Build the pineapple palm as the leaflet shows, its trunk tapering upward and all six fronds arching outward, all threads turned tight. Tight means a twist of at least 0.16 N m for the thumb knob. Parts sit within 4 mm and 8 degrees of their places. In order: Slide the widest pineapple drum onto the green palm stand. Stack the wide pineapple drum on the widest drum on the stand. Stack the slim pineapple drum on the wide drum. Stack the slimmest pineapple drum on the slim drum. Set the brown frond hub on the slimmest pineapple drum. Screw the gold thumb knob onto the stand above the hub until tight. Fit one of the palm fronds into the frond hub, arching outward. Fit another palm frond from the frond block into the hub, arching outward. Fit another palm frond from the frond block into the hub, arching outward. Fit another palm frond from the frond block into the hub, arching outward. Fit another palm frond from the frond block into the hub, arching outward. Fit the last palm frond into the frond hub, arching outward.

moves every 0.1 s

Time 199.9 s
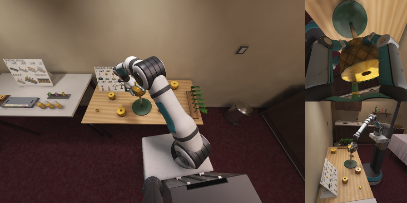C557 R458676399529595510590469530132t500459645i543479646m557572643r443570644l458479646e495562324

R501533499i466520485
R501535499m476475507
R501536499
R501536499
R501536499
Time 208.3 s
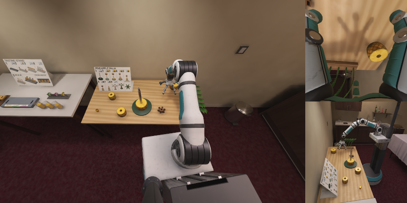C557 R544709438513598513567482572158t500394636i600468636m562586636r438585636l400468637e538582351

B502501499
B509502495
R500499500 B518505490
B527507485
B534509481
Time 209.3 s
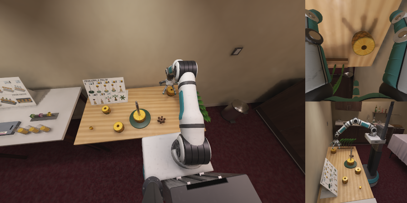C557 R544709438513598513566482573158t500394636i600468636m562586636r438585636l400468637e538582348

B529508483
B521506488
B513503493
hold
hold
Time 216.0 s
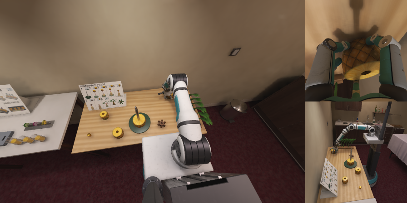C557 R545745437523594525564466569130t500464648i547484647m556577644r448572647l455485647e535607356

Rt500507496i487504497m491487505r509488504l512504497
Rt500513493i477507493m484477507r517476505l522507493
Rt500519491i472510490m481473507r521470505l527509490
Ri474510491m482476506r521472505
Rm482478506r520474505l524510491
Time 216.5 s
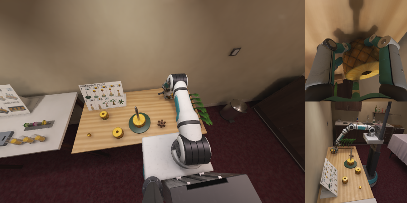C557 R545745437523594525564465569120t500467645i543484646m551570647r450567648l460486646e535607356

Rm483479506
Rt500517493
hold
R501497499
R501488499
R501476499
R501465500i475511491m485480505l522510492
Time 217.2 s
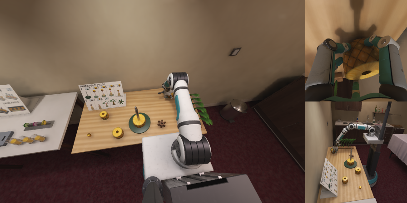C557 R546740437523594525564466569119t500467646i543484646m551570647r450567648l461486646e535603355

R500460499
R500460499
R498461498
R492460495498503499500
R484457492497505499500
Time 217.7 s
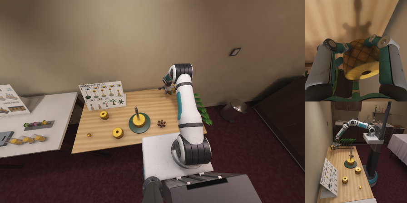C557 R544720436523594524565467568119t500467646i543484646m551570647r450567648l461486646e534586352

R474456489497506499500t500516493m486481505r519476504
R465456487498506500500
R460458485498507500500
R459460484498507499500
R459463482499506499500
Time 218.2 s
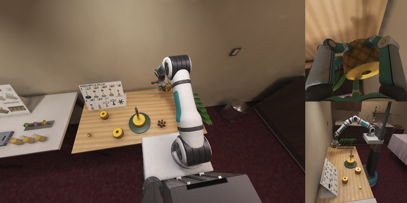C557 R526698429526595516573470562119t500467646i543484646m551570647r450567648l461486646e525570343

R459464480499506500500
R459464477499506500500t500516494m487482505r518476504l521510492
R460465476500506500500
R460466474500506499500
R461467472499506499500
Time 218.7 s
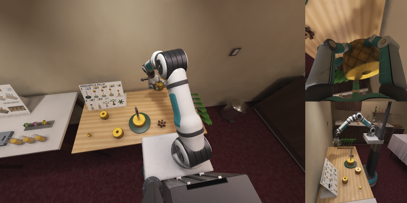C557 R503680417528595512579470554119t500467646i543484646m551570647r450567648l461486646e515559332

R462468469499507500500
R464468467500507500500m487483504
R465469466500506499500
R465470464500506499500
R467471462500506499500
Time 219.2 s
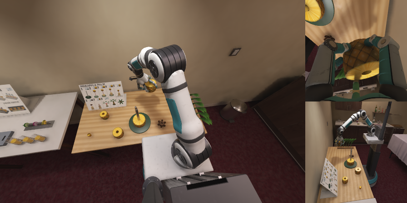C557 R483664399529595508585470544119t500467646i543484646m551570647r451567648l461486646e509549320

R469471460500507499500
R471472458501507499500t500515494i476511492m487484505r517476504
R472473457501507499500
R474475454501507498500
R476477452501508498500
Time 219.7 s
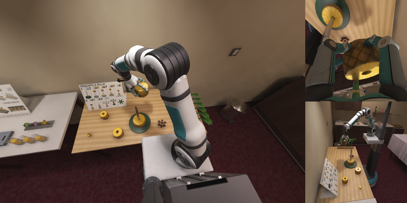C556 R466650376532595506589468532119t500467646i543485646m551570647r450567648l461486646e507541305

R478480450502509499500
R480486451502509499500m488484505r517477504l520510493
R485499459503510499500
R490512471503509499500
R496516485502506500500
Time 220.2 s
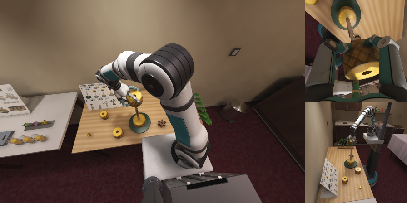C556 R457648353534594505593466515120t500467646i543485646m551570647r450567648l461486646e506537296

R499514494
R502507498
R501501499
hold
R501497499500500499500
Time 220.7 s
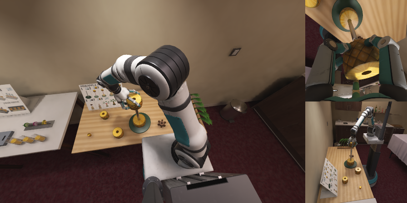C556 R456653352533594505593467512120t500467646i543485646m551570647r450567648l461486646e504538296

hold
R501498499
R501506498500500499500
R501514498
R501519499t500514495m489484505r516478504l520511493
